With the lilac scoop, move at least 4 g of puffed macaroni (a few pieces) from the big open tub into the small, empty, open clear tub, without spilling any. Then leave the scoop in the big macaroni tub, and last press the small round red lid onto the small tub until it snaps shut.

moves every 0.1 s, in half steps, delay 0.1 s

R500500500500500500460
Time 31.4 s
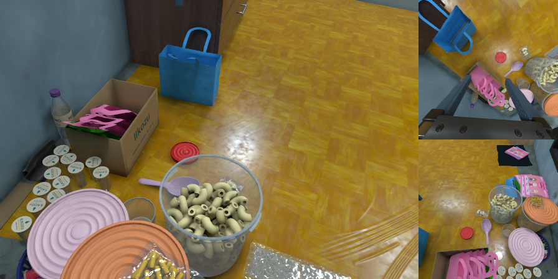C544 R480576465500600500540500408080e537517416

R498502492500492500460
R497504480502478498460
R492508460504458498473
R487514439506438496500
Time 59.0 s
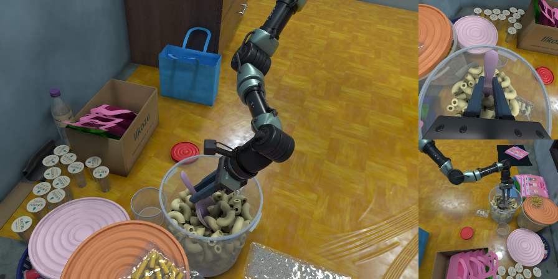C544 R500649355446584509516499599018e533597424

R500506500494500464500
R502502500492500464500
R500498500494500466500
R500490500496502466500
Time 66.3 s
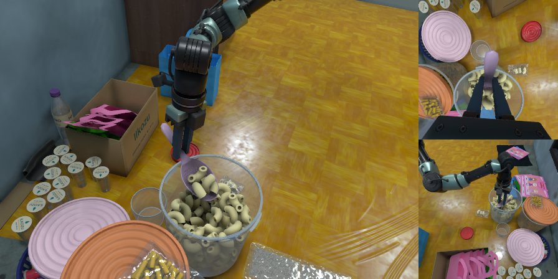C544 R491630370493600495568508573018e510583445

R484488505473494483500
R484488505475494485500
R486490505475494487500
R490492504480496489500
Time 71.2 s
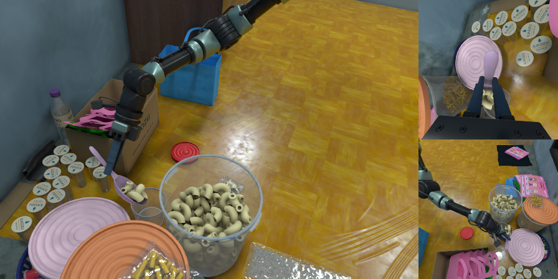C544 R444658377468582453508552585018e518594459

R510492490501488526500
R510492490501488526500
R512490493499490526500
R514490497497492526500
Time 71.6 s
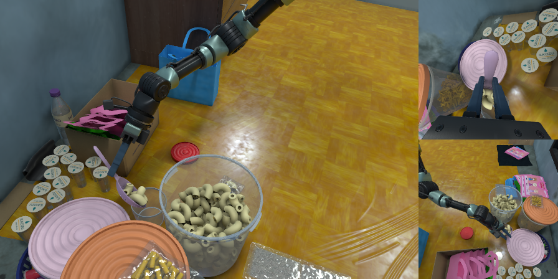C544 R446656374457575450490551585018e523599462

R518492501495494526500
R520492501493496528500
R520492503493496528500
R520492505493496526500
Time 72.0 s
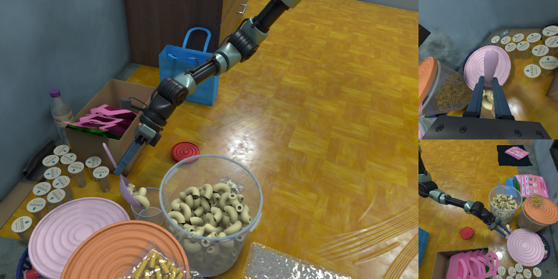C544 R450654374445563445475550583018e535606466

R520492505491498526500
R520494507489500526500
R520496509487500525500
R518494509487500521500
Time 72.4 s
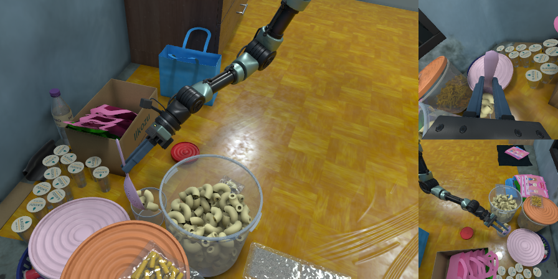C544 R455652375435547440463550579018e550612466

R514496509491500516500
R508498506494500510500
R504500502
hold
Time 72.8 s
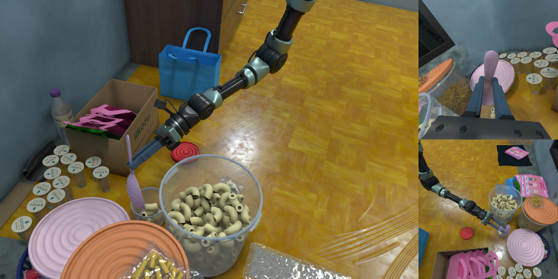C544 R458651377430533437457550575018e557614467

R500500500500500500500
hold
hold
R498490500502500498500
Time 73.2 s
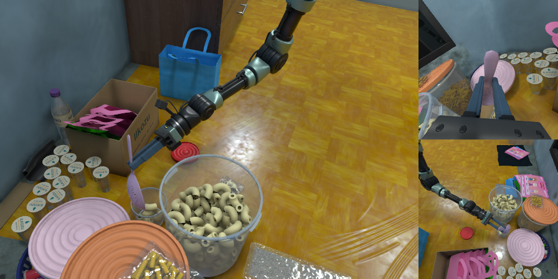C544 R458651377430533437457550575018e558614467

R494478498504500494500
R490464496506500490500
R488448493509500486500
R486434491511500482500
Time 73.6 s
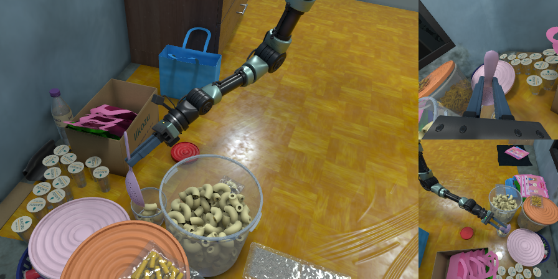C544 R457647376431538438459550576018e555614467

R484426489513500481500
R482416489513500479500
R480406489513500479500
R483402487515500477500
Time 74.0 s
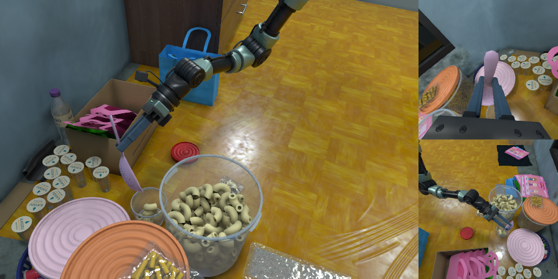C544 R453630375438553443466548581018e540609468

R489406483517500477500
R513428475519496483500
R538456464523492487500
R562484453526488491500
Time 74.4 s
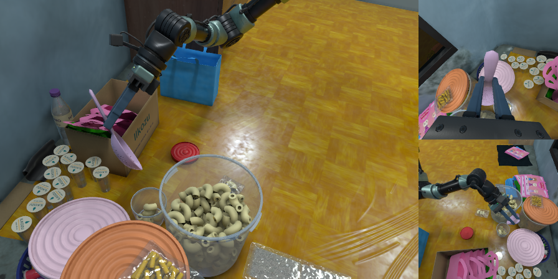C544 R452610370448569450472542586018e517593465

R581502446528484495500
R587510442530482497500
R587510442530482497500
R589508442530482497500
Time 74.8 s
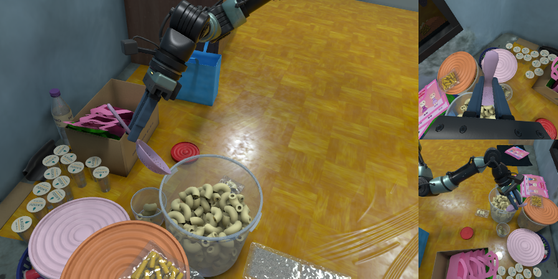C544 R469609358457581461464524590018e510585452

R587510442530484495500
R578518452526486495500
R570530463522486493500
R555550485519490489500
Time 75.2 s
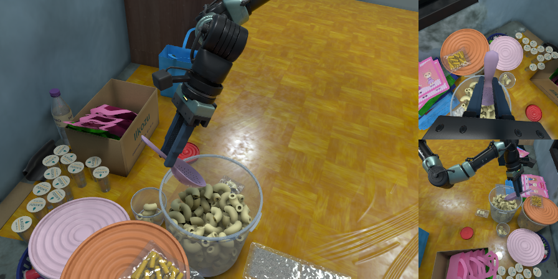C544 R488612346463590476453505588018e509577434

R538570502513496487500
R530580511509500484500
R525580513509500484500
R520572511509500488500
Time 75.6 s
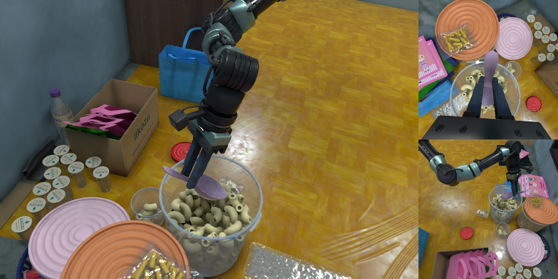C544 R497626345473595485450500587018e513580429

R516564509506500490500
R512556509504500490500
R510550506502500492500
R506536504502500496500
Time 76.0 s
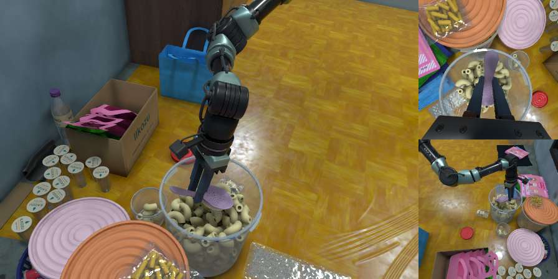C544 R501641347482598490450500587018e517585429

R504522502502500498500
R502512500
hold
hold
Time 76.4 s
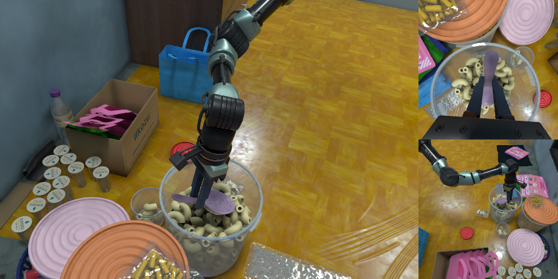C544 R502647348484598492450499586018e518586429

hold
R500500500500500500522
hold
hold
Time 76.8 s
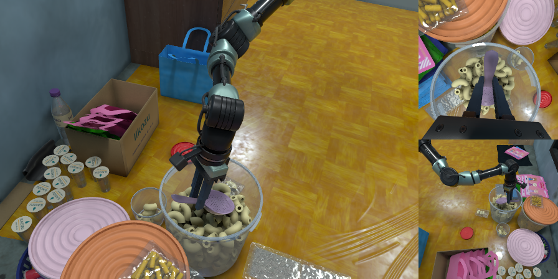C544 R502647348484598492450499586025e518586428

hold
hold
hold
hold
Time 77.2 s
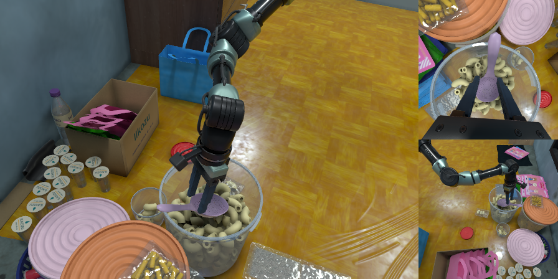C544 R502647348484598492450499586040e518586429

hold
hold
hold
hold
R502490500
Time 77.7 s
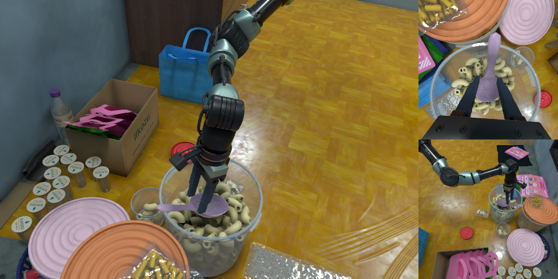C544 R502647348484598491450499586040e518586429

R504476502
R504458504
R506446504
R508444506500504498500
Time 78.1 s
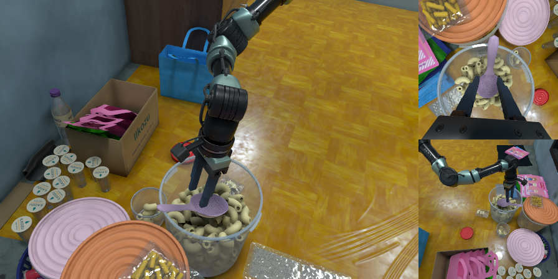C544 R503640349484598491450499586040e517585429

R506448510500512498500
R501464522502528496500
R500482538502544494500
R499498564500558494500
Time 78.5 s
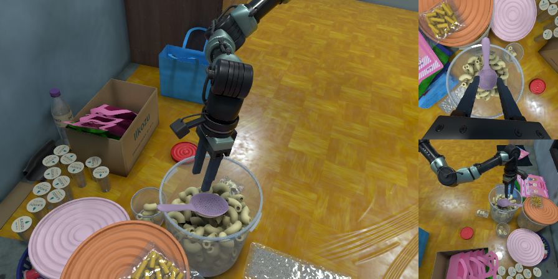C544 R504630352485599494464500593040e515583429

R498510588500564494500e501532560
R499516604500566492500e488522582
R501518616500568492500e483512599
R500518620500568492500e487504608
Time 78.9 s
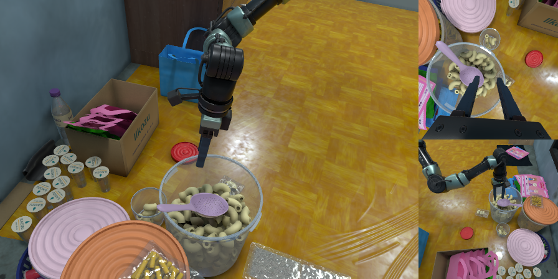C544 R504632373489599500513502599040e515589442

R501518618500566492500e491494612
R499524616500564492500e495484614
R499534614500564492500e501476616
R495546610498564494500e513476613
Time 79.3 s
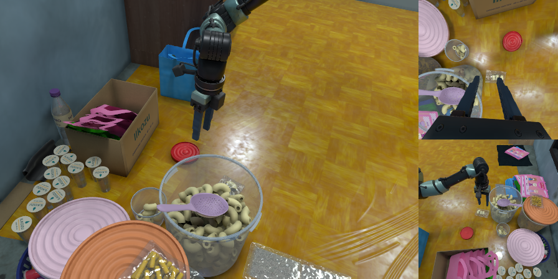C544 R503637399494600503560501580040e513589468

R491558604498560496500e539498600
R489566600498558496500e564518587
R489568598498558498500
R489568598500560498500
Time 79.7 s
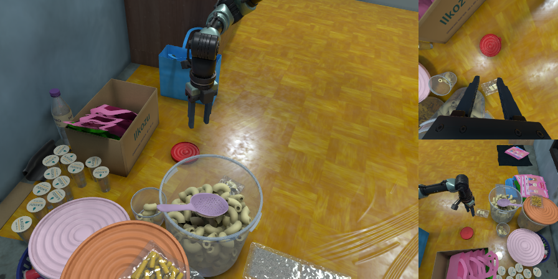C544 R501650422498600502590501544040e522588491

R490566596498558498500
R488566594498558500500e582522542
R488566592498556500500e579522528
R491566574498548500500
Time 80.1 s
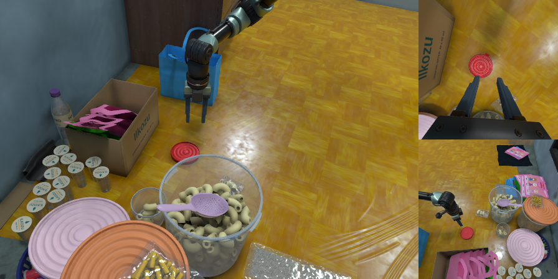C544 R499664441500600501600500505040e540593503

R494566552500538500500
R497564526500526500500
R500562508500518500500
R500560502502516500500
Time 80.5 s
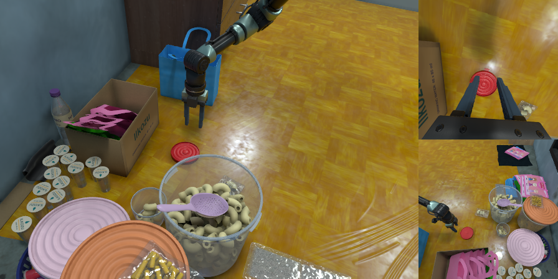C544 R498680453500600499596499473040e550596504

R500556500502514500500
R500544500500510500500
R500528500500506500500
R500514500500504500500
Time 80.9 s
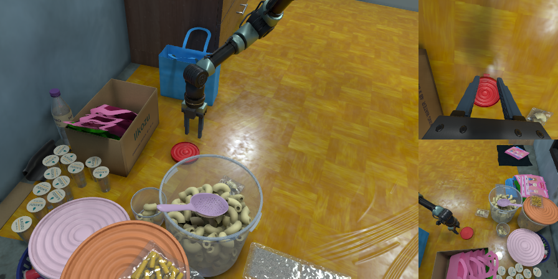C544 R498691453501600500593499464040e551600499

hold
hold
hold
R500510500
R498520502
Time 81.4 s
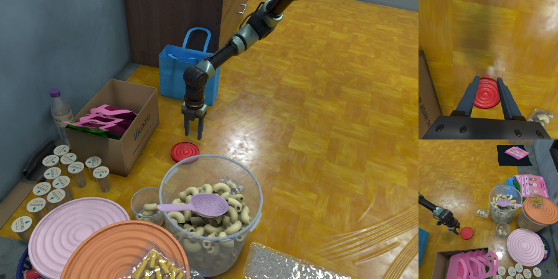C544 R498692453501600500593499463040e551601498

R498528502500498502500
R498532502
R498530502
R498522502
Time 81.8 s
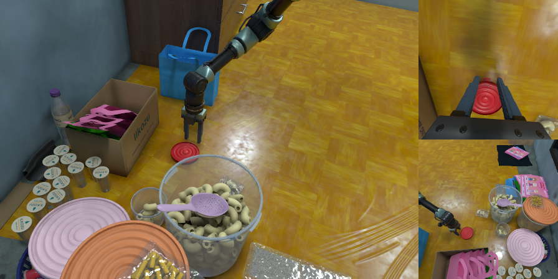C544 R498697453500600500593500464040e550602496

R500512500
hold
hold
hold
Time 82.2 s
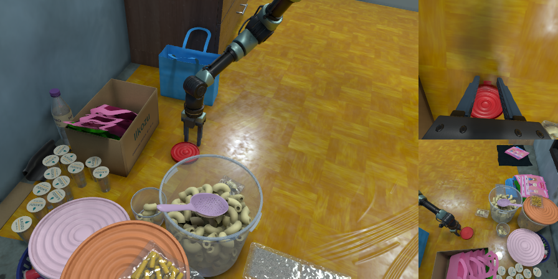C544 R498701453500600500593500464040e550603495

R500500502500500500460
hold
R500500500
hold
hold
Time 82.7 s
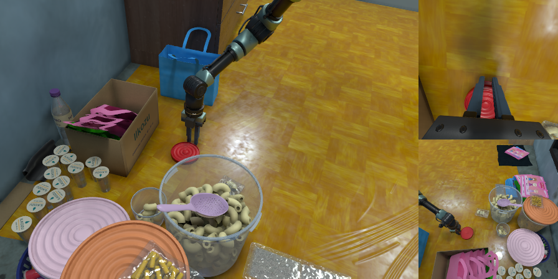C544 R498701453500600500593500464014e550603495

hold
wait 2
R500490500
R500478500
R498462498
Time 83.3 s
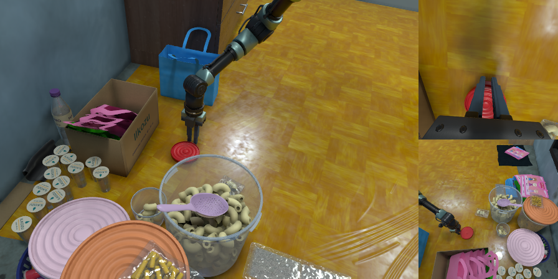C544 R497700453500600500593500464014e550603495

R498450492
R493442478502498500500
R486440459500494500500e484500491
R479440441500494500500
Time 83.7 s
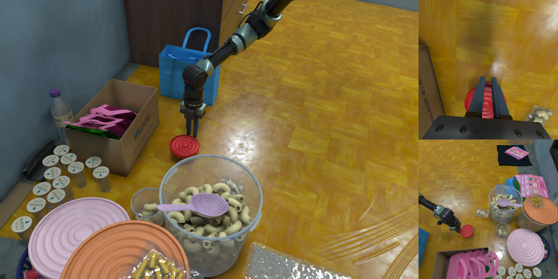C544 R496688450500600500594501465014e550601498

R475440429500492500500
R473440425500492500500
R473442425500492500500
R473454425500492500500
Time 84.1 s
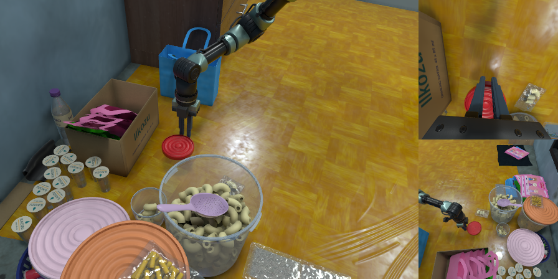C544 R491675434500600500596500471014e541601491

R471470425500494500500
R471488425500496500500
R473500425498496502500
R473506425498496502500
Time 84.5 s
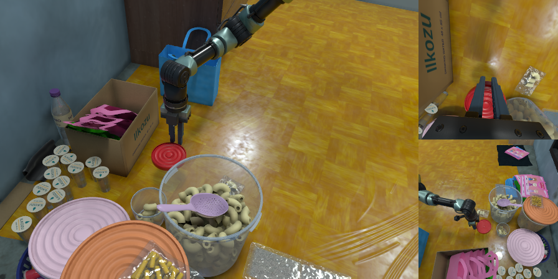C544 R485669419501600501597500475014e530600479

R471506425498496502500
R471506425498496502500
R474508423500496502500
R473506427500496502500
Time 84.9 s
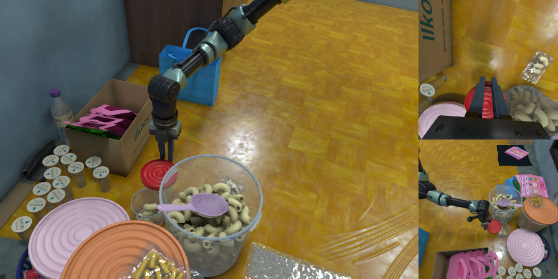C544 R478671400500600501598500478014e520596464

R475504433
R480504447498498500500
R488504465
R493502484
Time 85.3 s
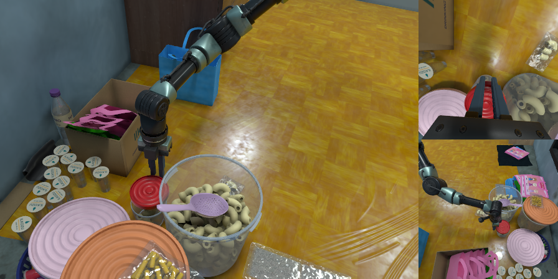C544 R474672387500600500598500480014e515590448

hold
hold
R500500500
hold
hold
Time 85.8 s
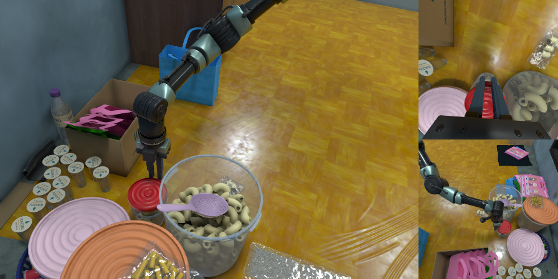C544 R473672386500600500598500480014e515589446

hold
hold
R500508500
R500518502
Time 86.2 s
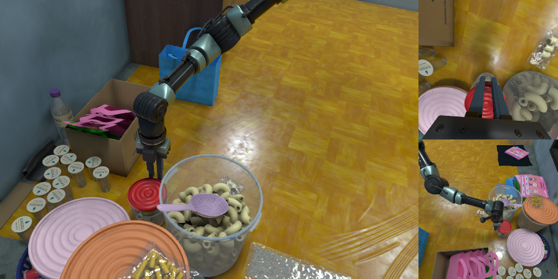C544 R473672386500600500598500480014e515589446

R500526502
R500528502
R500526500
R500522500
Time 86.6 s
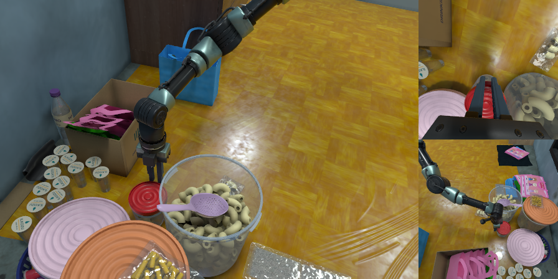C544 R473677386500600500598500480014e516590443

R500516500
R500512500
hold
R500502500
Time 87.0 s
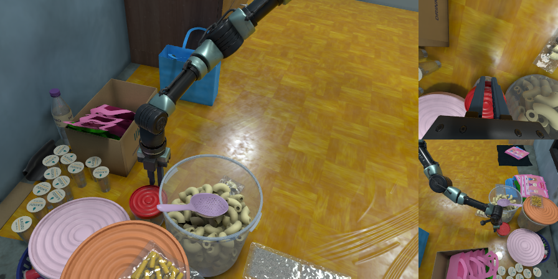C544 R473681386500600500598500480014e516590441

hold
hold
R500500500500500500510
R500500500500500500509
